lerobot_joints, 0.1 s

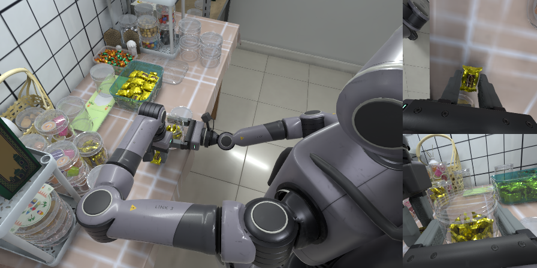R joints 51 -12 -87 53 -73 -22 -52, 523 240 55, 64 77 -1, 77 -64 1, 85. L joints 75 56 -85 99 81 -85 -2, 450 307 36, 0 0 -100, 71 71 0, 34. Torso joints 289. Camera -3 435 765, 51 -33 -79, -48 -88 6
{"right_j1.pos": 50.8, "right_j2.pos": -11.7, "right_j3.pos": -87.0, "right_j4.pos": 52.8, "right_j5.pos": -73.5, "right_j6.pos": -22.2, "right_j7.pos": -52.4, "right_grip.pos": 90, "left_j1.pos": 75.4, "left_j2.pos": 56.3, "left_j3.pos": -84.6, "left_j4.pos": 99.1, "left_j5.pos": 81.0, "left_j6.pos": -84.6, "left_j7.pos": -2.1, "left_grip.pos": 36, "t1.pos": 288.9}

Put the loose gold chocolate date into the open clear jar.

{"right_j1.pos": 50.8, "right_j2.pos": -11.7, "right_j3.pos": -87.0, "right_j4.pos": 52.8, "right_j5.pos": -73.4, "right_j6.pos": -22.2, "right_j7.pos": -52.4, "right_grip.pos": 80, "left_j1.pos": 79.4, "left_j2.pos": 57.0, "left_j3.pos": -81.8, "left_j4.pos": 100.6, "left_j5.pos": 84.3, "left_j6.pos": -90.4, "left_j7.pos": 1.7, "left_grip.pos": 32, "t1.pos": 288.9}
